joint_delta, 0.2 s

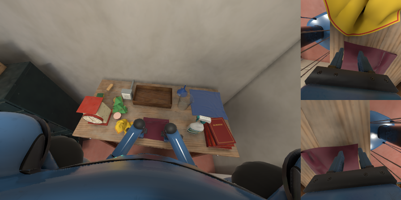R joints -28 -15 111 0 -96 -61, 308 -92 36, 0 0 -100, -100 0 0, 44. L joints -26 -15 112 0 -96 -64, 314 102 36, 0 -1 -100, 100 0 0, 44. Torso joints 816. Base. Camera 99 8 870, 55 7 -83, 12 -99 0

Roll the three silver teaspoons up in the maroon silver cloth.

R497496502501502503500 L499496501501502501500
